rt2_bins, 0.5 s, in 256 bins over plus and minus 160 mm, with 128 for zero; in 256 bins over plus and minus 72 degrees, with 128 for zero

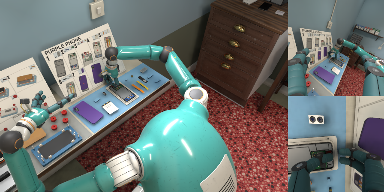R 591 -114 12, 12 -2 -99, 99 0 12, 12, tips 0 -14 129, 12 14 131, -12 14 131. L 447 269 290, 42 -91 -7, -85 -42 31, 126, tips 0 75 145, 12 -74 147, -12 -74 147. Base. Camera -226 504 967, 47 -52 -72, -71 -70 4

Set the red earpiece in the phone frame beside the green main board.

0 118 129 136 128 128 128 228 128 127 129 128 128 128 128 128 128 128 128 128 128 128 128 0 128 128 128 128 128 128 128 128 128 128 128 128
